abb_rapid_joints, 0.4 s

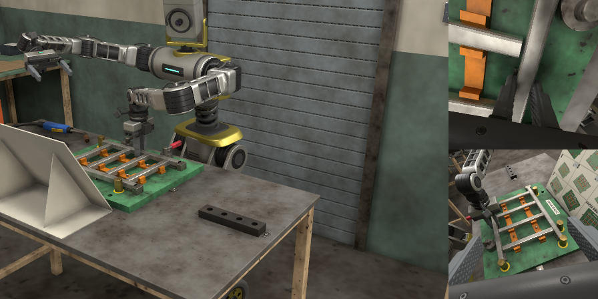R joints 101 73 -90 86 -25 82 -74, 437 -270 304, 2 91 -42, 100 -2 0, 110. L joints 89 17 -102 122 -97 80 26, 284 12 46, 0 0 -100, -98 -18 0, 20. Torso joints 363. Base. Camera 1321 1393 726, -68 -63 -36, -69 73 2
T_ROB_R: MoveAbsJ [101.3,73.3,-90.2,85.8,-24.9,82.3,-74.0], vmax, fine, tool0;
T_ROB_R: g_MoveTo 110.0;
T_ROB_L: MoveAbsJ [89.2,16.8,-102.3,121.6,-97.3,79.8,26.0], vmax, fine, tool0;
T_ROB_L: g_MoveTo 19.8;
Set_torso [363.3];
Set_base [0.0,0.0,0.0];

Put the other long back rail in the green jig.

T_ROB_L: MoveAbsJ [89.2,16.8,-102.4,121.6,-97.4,79.7,26.0], vmax, fine, tool0;
T_ROB_L: g_MoveTo 33.8;
Set_base [-0.1,0.0,0.0];
